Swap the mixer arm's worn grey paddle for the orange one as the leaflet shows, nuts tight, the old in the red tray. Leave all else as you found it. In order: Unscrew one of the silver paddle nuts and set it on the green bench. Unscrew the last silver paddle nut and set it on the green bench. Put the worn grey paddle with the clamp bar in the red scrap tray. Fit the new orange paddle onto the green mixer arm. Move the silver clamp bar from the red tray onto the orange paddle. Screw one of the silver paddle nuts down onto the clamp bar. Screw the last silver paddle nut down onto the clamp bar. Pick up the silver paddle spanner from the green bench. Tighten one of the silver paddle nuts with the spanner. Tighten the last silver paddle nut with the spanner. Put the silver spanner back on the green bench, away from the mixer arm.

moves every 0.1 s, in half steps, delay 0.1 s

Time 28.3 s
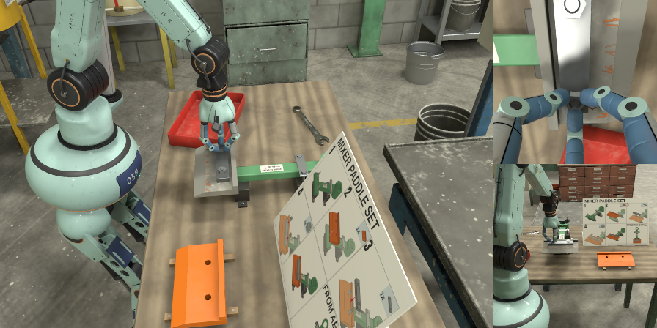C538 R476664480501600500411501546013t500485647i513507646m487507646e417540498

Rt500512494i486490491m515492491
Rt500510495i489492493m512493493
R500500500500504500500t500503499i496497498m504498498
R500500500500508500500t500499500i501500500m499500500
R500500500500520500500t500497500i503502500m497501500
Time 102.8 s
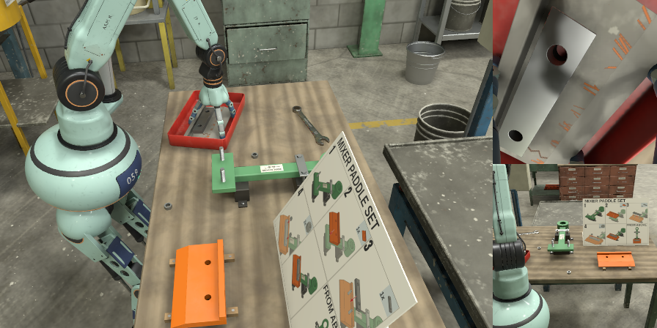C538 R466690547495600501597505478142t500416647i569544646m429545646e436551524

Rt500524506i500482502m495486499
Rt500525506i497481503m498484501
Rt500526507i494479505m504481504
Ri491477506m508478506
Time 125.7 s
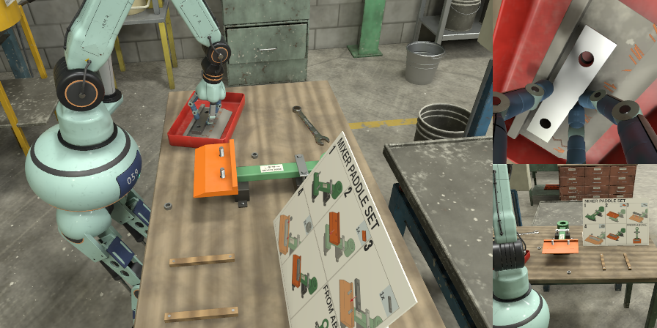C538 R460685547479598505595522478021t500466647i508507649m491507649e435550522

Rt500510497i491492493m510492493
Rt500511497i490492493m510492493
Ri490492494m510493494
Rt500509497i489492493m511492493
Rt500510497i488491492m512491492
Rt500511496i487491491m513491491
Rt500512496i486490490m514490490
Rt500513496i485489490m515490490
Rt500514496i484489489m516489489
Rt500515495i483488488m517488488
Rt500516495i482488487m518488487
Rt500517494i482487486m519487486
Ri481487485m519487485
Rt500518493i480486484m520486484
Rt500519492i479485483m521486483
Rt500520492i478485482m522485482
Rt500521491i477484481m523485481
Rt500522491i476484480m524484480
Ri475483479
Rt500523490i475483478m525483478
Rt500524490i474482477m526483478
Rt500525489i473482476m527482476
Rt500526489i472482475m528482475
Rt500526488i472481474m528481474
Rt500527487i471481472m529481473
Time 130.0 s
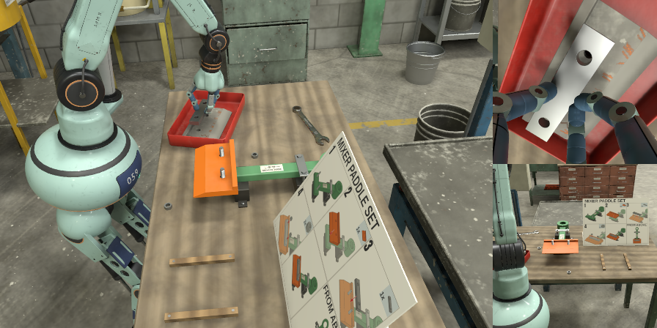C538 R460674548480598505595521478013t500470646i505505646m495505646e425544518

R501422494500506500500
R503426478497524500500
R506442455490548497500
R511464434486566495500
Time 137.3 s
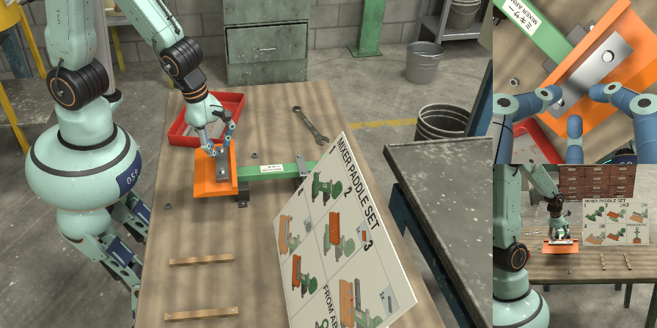C538 R475658474522598500411520458034t500476647i522513646m478513647e406537500

R527496540480420500500
R527498540481418502500
R526498538481420502500
R526500541482420503500
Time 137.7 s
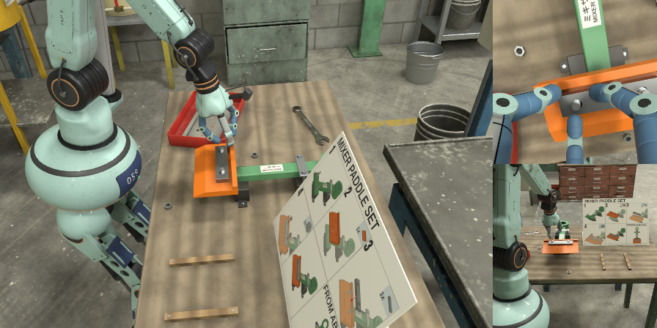C538 R481658481521598499445510417034t500475647i522513646m478513647e407537501

R526500541484420505500
R527502540485420506500
R527506540486418508500
R529508538487418510500
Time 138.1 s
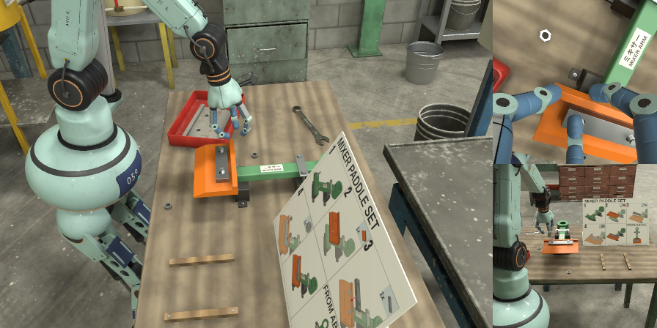C538 R486658490517598498503497400034t500475647i522513646m478513647e411538501

R529510538488418511500
R529510538491418512500
R527510540494418512500
R526510538497418512500
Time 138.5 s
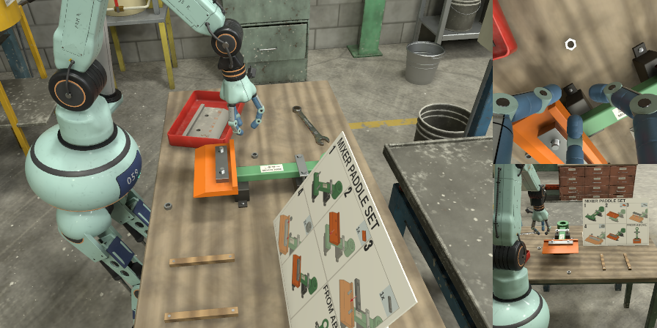C538 R492660498510600499562493421034t500475647i522513646m478513647e420541502

R528512537498420511500
R524532532500432510500
R516556525500450507500
R510564513500472503500
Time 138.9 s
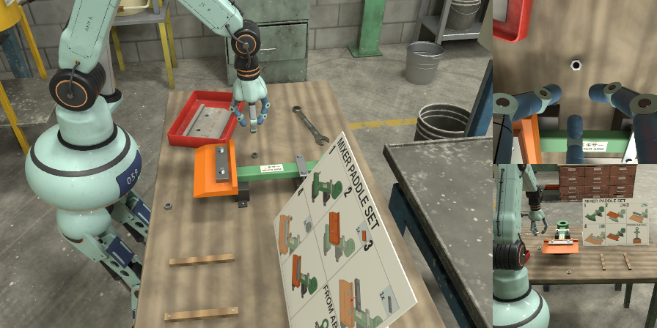C538 R497665505501600500594499465034t500475647i522513646m478513647e429546504

R502554503500490500500
R497534500
hold
hold
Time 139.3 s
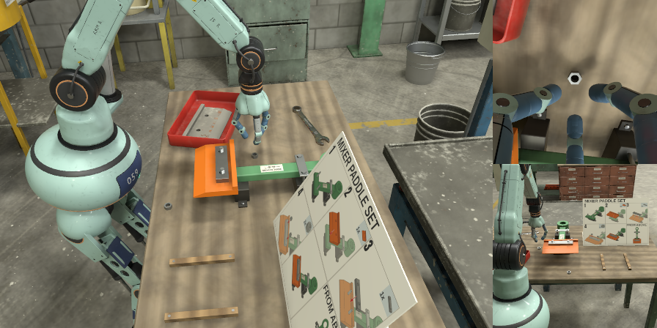C538 R498675506500600500596500473034t500475647i522513646m478513647e437551504

hold
R502516499t500502500i498499500m502499500
R502534499t500504499i495497498m506497498
R500548500500502500500t500501500i500499500m501499500
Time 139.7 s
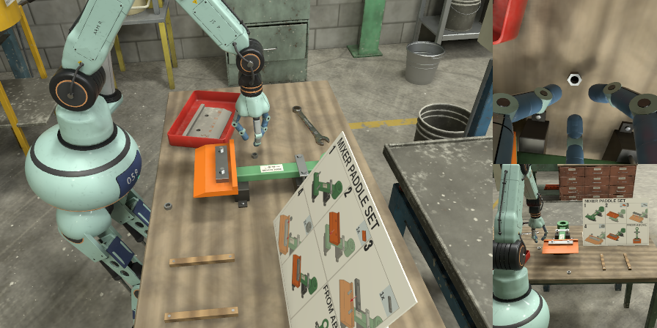C538 R498677506500600500596500473032t500476646i521512646m479512647e438551504

R500552500i500500501m500500501
R500546500m499501501
R500536500
R500528500
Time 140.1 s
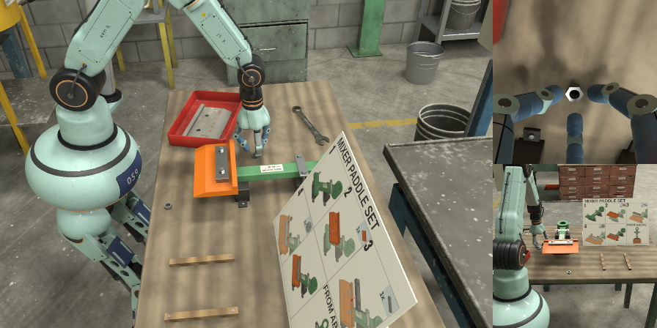C538 R498688506500600500596500472030t500477646i520512647m480512647e446557504

R500522500
R500512500
hold
hold
Rt500505500i495497500m504497500
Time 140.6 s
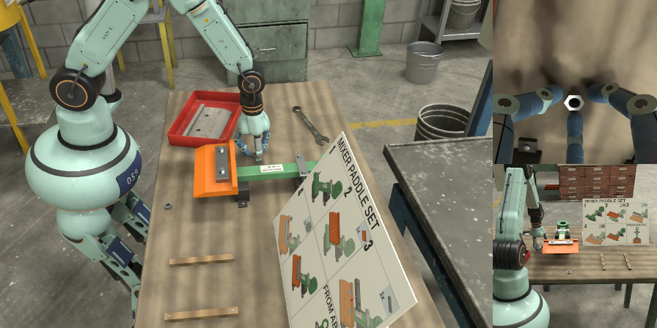C538 R498691506500600500596500472030t500477646i520512647m480512647e447558504

hold
Rt500505500i495497500m504497500
Rt500505500i495497500m505498500
Rt500505500i495497500m504498500
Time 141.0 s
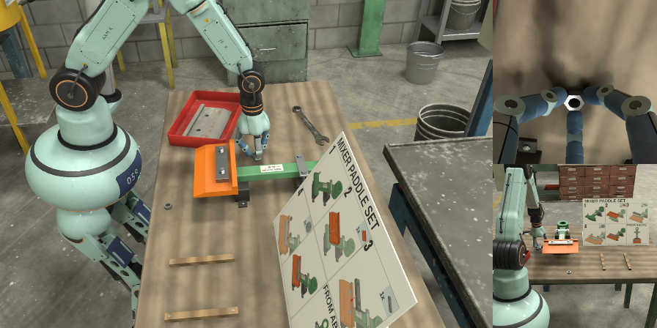C538 R498691506501600500596500472019t500482647i515509647m484509647e447558504

Rt500505500i495497500m504498500
Rt500503499i495497498m504498498
Rt500507496i489494494m510494494
Rt500512493i484490489m516491490
Rt500513493i483490489m516491490
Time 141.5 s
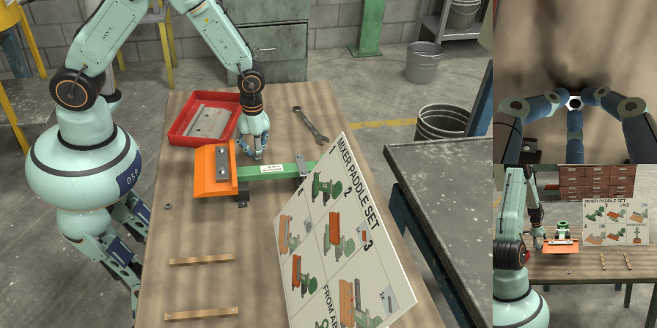C538 R498691506500600501596500472014t500485647i513508647m486507646e447558504

Ri484491490
Rt500512494
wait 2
R500486500500496500500
R500470500500488500500
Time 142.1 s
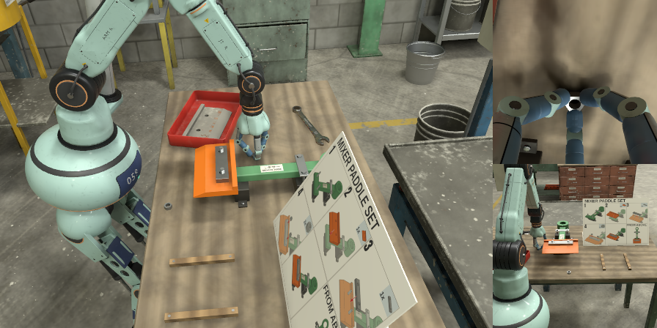C538 R498691506500600500596500472013t500485646i512507646m487507646e447558504

R500456500500474500500
R500446500500458500500
R500432500500442500500
R500420500500430500500
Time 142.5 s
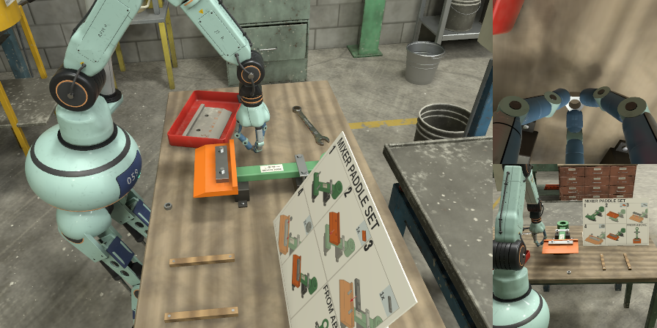C538 R498680506500600501600500497013t500485646i512507646m487507646e439552504

R499418498500424500500
R498422497498422501500
R490440490498422501500
R484458482500422500500
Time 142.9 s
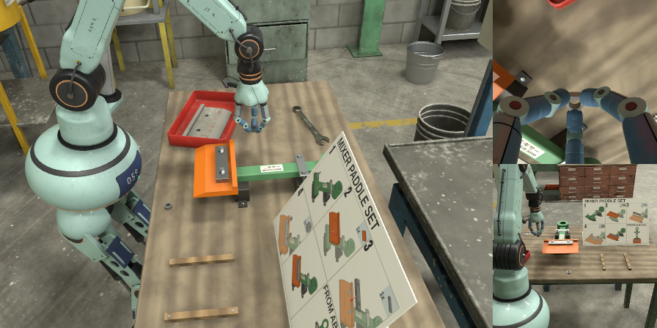C538 R498665506500600500589500545013t500485646i512507646m487507646e431547504

R478476471500420500500
R473490468500420500500
R472494466500420500500
R471494464497420500500
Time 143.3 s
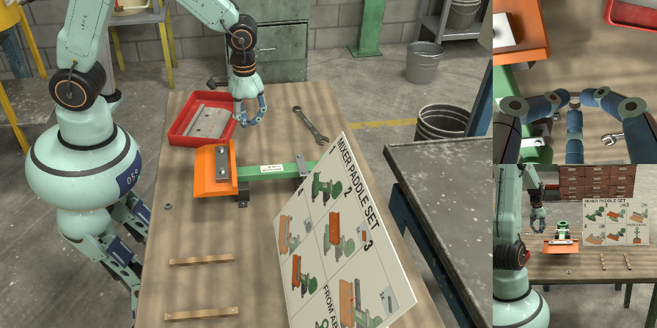C538 R493659500500600501549499587013t500485646i512507646m487507646e425543503

R471496464497422500500
R471496464500420500500
R471494464500420500500
R469494466497420500500
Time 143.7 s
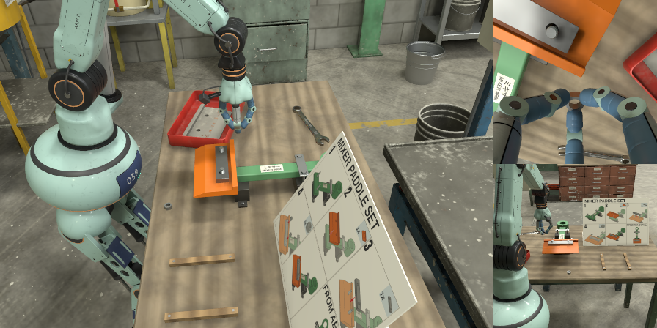C538 R487658493500600501491499600013t500485646i512507646m487507646e420541501

R471494464497420500500
R471496464498422501500
R474496469500428500500
R477498472500438500500
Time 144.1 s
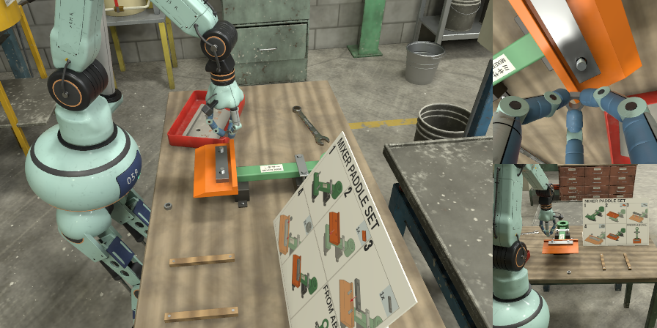C538 R479657484500600500432500573013t500485646i512507646m487507646e414539500

R482502479497450500500i485490491
R486508485497464500500
R494520492498482501500
R498528497
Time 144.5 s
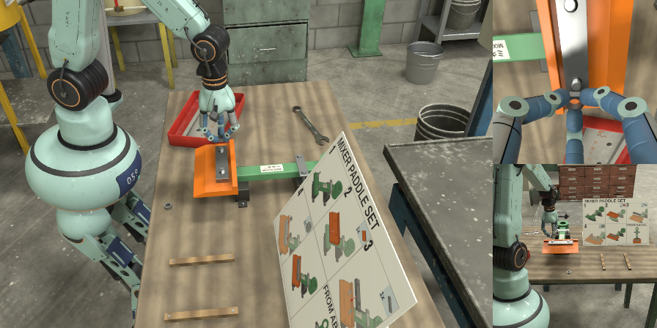C538 R476658480500600499412500547013t500485646i513507646m487507646e414539499

R500518500500500500500
R500506500
hold
hold
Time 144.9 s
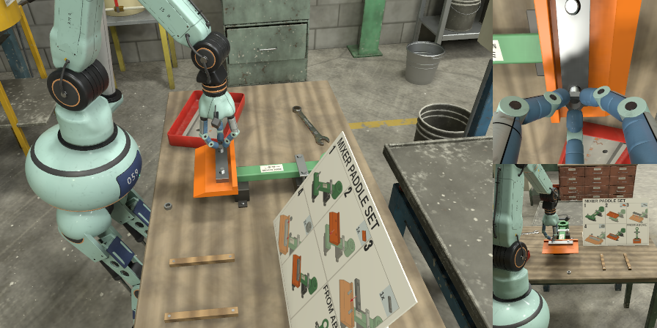C538 R476661480500600499411500546013t500485646i513507646m487507646e415539499

hold
R501504502
R501510502
R500512500
R500510500
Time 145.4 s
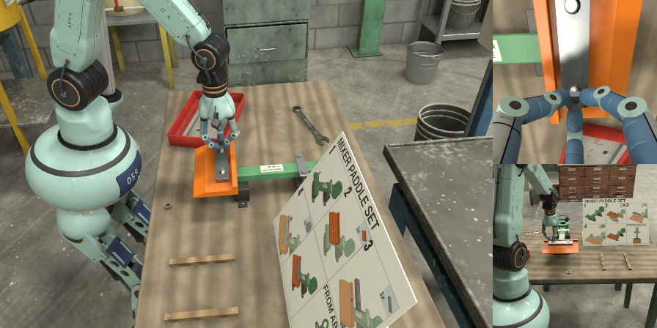C538 R476662480500600499411500546013t500485646i513507646m487507646e416540498

R500506500
hold
hold
R500500500500514500500
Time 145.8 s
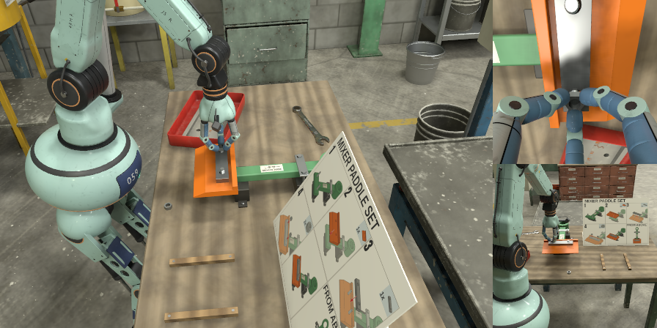C538 R476663480500600499411500546013t500485646i513507646m487507646e417540498

R500500500500534500500
R500500500502566499500
R500500500503596500500
R500500500501608502500
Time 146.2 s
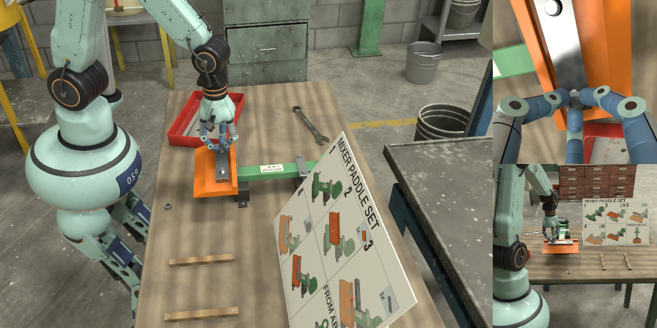C538 R476663480500600500427500568013t500485646i513506646m487508646e417540498

R500500500501608502500
R500500500500608500500i484492491m514491492
R500500500500612500500
R500500500501608502500
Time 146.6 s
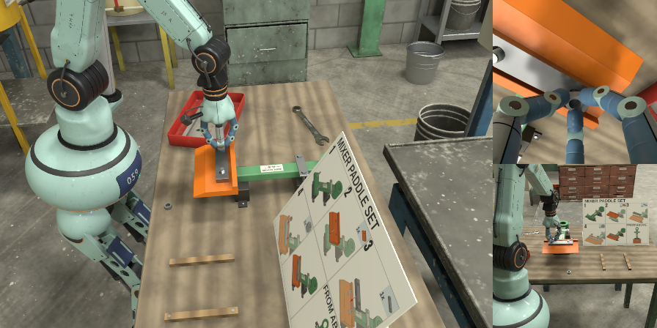C538 R476663480500600500500500600013t500485646i513507646m487508646e417540498

R500500500501610502500
R500500500500610500500
R500500500500608500500
R500500500502610499500
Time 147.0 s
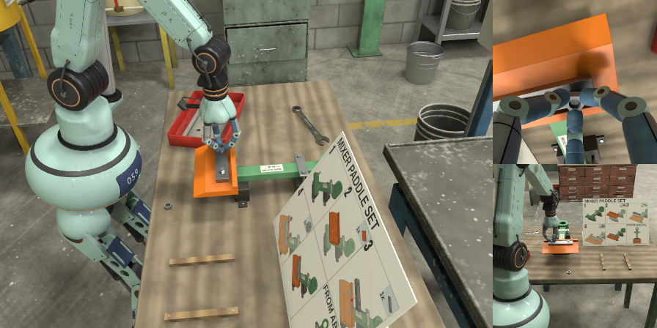C538 R476664480500600500579500561013t500485646i513507646m487507646e417540498

R500500500503610500500
R500498500501608502500
R500498500501612502500
R500500500500612500500
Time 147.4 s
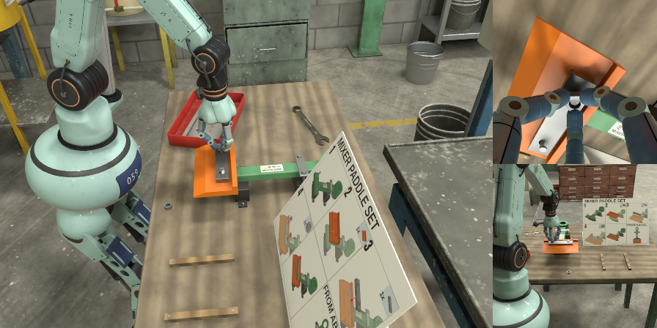C538 R476664480500600501600500494013t500485646i513507647m487508646e417540498

R499498498500608500500
R499498498500608500500
R500500500500610500500
R500498500501610502500
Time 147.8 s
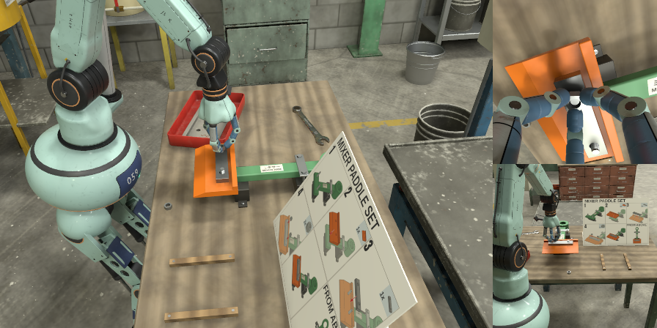C538 R476664480500600500563500422013t500485646i513507647m487507646e417540498

R500498500503610500500
R500498500500610500500
R500498500500608500500
R500498500500610500500
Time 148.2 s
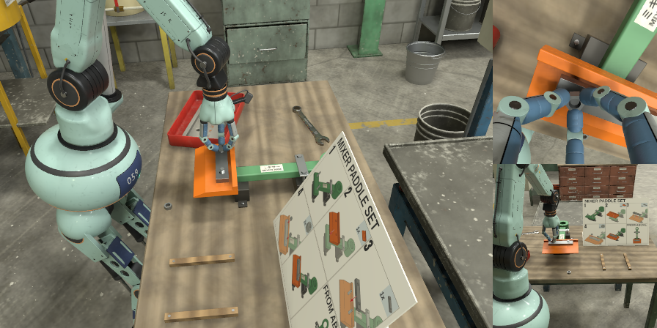C538 R476664480500600500486500401013t500485646i513507647m487507646e417540498

R500498500500610500500
R500498500501608502500
R500498500501608502500
R500498500500610500500
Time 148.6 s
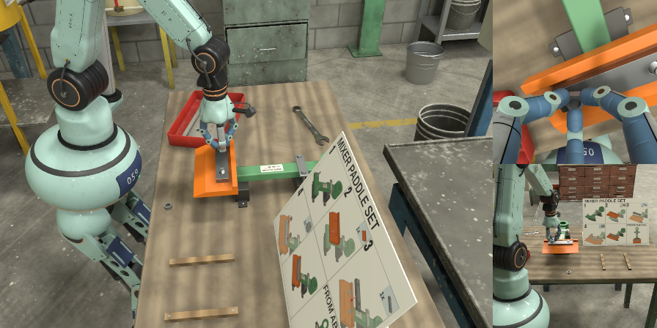C538 R476664480500600500418500443013t500485646i513507647m487508646e417540498

R500498500500602500500
R500498500500564500500i483492490m514490491
hold
R500498500500504500500
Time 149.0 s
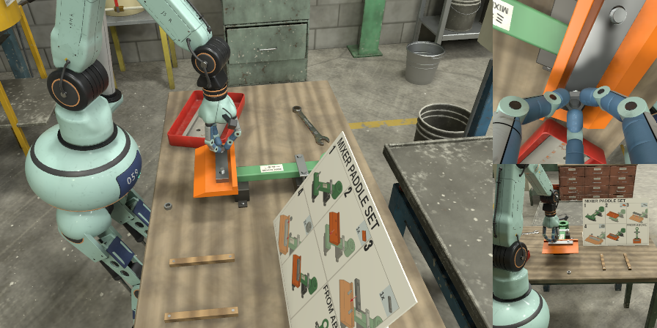C538 R476664480500600500400500508013t500485646i513507647m487507646e417540498

hold
hold
R500498500500496500500t500510495i488494493m511493494
R500498500500492500500t500503498i496498498m504497498
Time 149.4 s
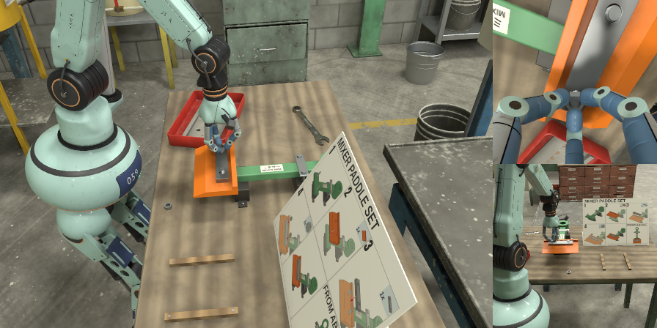C538 R476664480500600500400500510013t500485646i512507646m487507646e417540498

R500498500500480500500t500499500i501500500m499501500
R498498501500464500500t500497500i503501500m498502500
R498498501500436500500t500495500i504502500m496503500
R500500500500412500500t500494500i506503500m495503500
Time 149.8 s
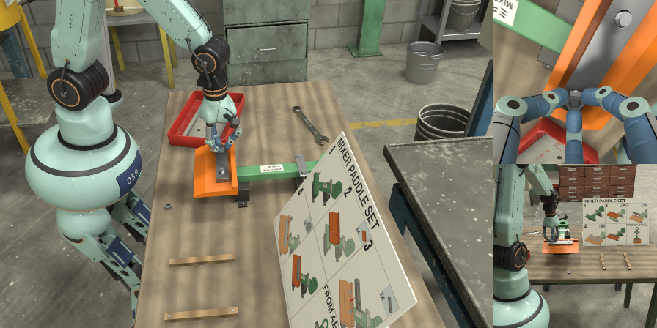C538 R476663480500600500400500494018t500483646i514509647m485508647e417540498

R500500500499400498500t500495500m496502500
R500500500499396498500t500498500i503501500m498501500
R500500500500396500500
R500500500500396500500
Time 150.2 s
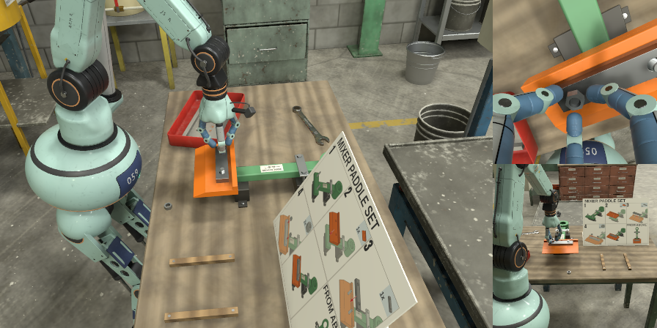C538 R476663480500600500436500423029t500477646i520511647m480511647e417540498

R500500500500396500500
R500500500499396498500
R500500500499396498500
R500500500500396500500
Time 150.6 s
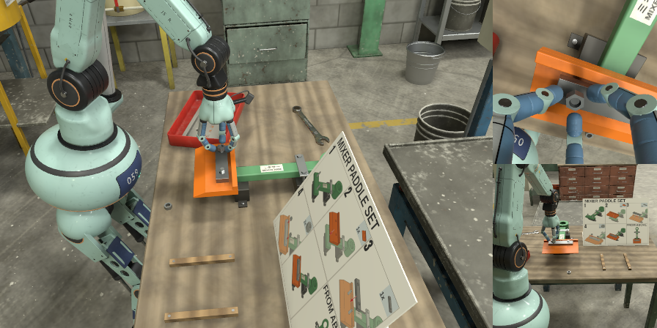C538 R476663480501600500508500400029t500477646i520511647m480511647e416540498

R500500500500396500500
R500500500500398500500
R500500500500398500500
R500500500499394498500
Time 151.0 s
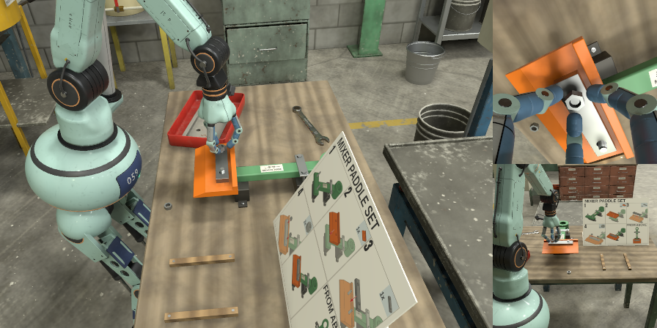C538 R476663480500600500569500427029t500477646i520511647m480511647e417540498

R500500500499394498500
R500500500498396501500
R500500500498398501500
R500500500500394500500
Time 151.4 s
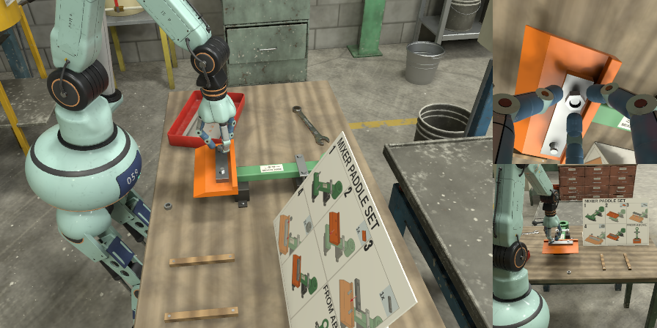C538 R476663480500600500600500497029t500477646i520511647m480511647e417540498

R500500500500398500500
R500500500499398498500
R500500500499398498500
R500500500500394500500
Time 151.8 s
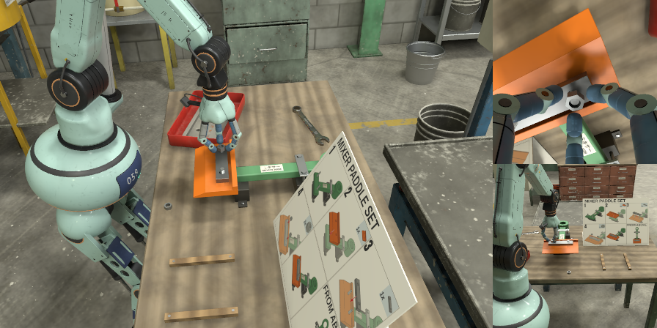C538 R476663480500600500573500568029t500477646i520511647m480511647e417540498

R500500500500396500500
R500500500499394498500
R500500500499396498500
R500500500498404501500
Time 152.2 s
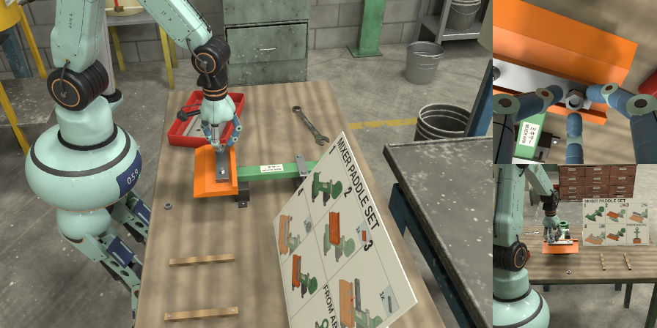C538 R476663480500600500504500600029t500477646i520511647m480511647e417540498

R500500500498438501500
R500500500500476500500
hold
hold
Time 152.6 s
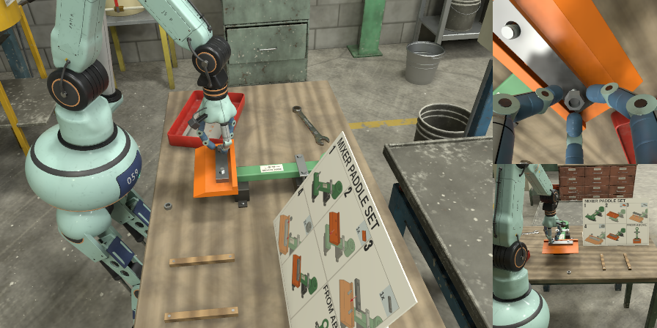C538 R476663480499600500458500591029t500477646i520511647m480511647e417540498

Rt500505500i495497500m505498500
hold
Rt500505500i495497500
Rt500505500i495497500m505497500
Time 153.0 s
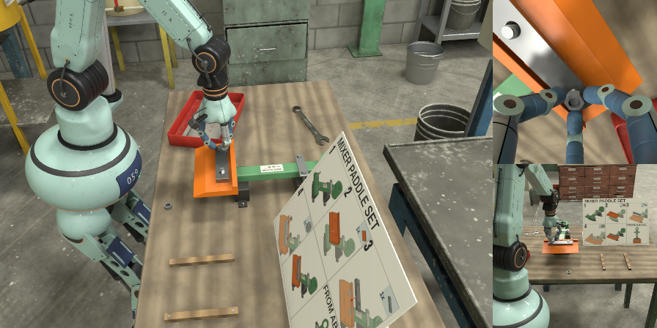C538 R476663480499600500458500591019t500482646i515509647m485509647e417540498

Rt500505500i495497500m504497500
Rt500499500i495497500m501500500
Rt500504497i493496496m506496496
Rt500510495i488493492m512493493
R502502499500502500500
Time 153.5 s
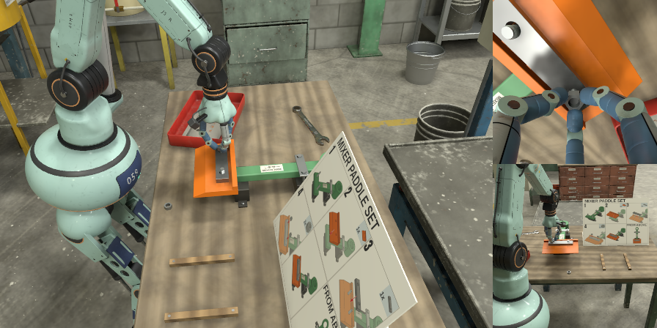C538 R476663480499600500458500591016t500483647i513507648m486508647e417540498

R502500499500516500500
R500500500500534500500
R500500500500564500500
R500500500500590500500m511492494
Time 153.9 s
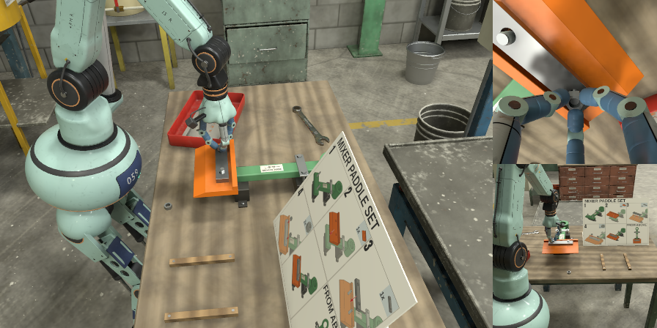C538 R476663480499600500470500595014t500485646i513507647m487508646e417540498

R500500500500602500500i487493493m511492493
R500500500500606500500t500510495i485493491m513491492
R500500500501604502500t500511494i484492490m514490491
R500500500503604500500t500512494i483491490m515489491
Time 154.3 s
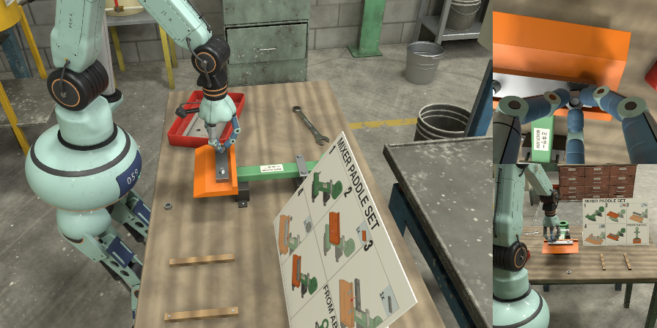C538 R476663480500600500540500591013t500485646i513507647m487508646e417540498

R500502500502606499500
R499500498500606500500
R499500498501604502500
R500502500501606502500
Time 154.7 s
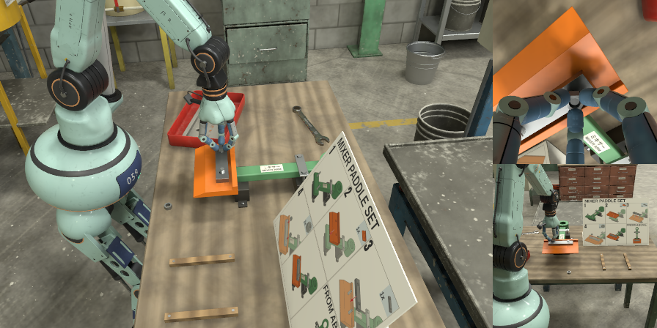C538 R476663480500600500593500537013t500486646i513507646m487508646e417540498

R500502500501606502500
R499500498500604500500
R499500498500604500500
R499502498500606500500
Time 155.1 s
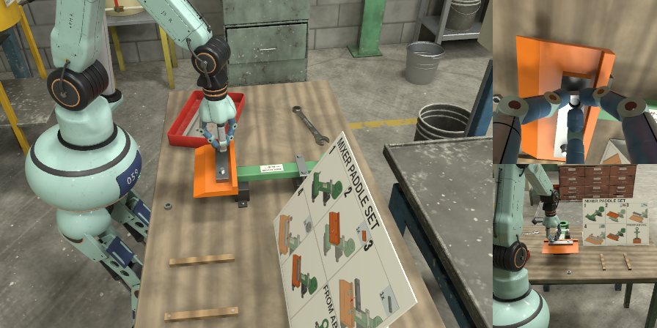C538 R476663480500600500592500460013t500486646i513507646m488508646e417540498

R499502498500606500500
R500500500502604499500
R500502500502606499500
R500502500501604502500
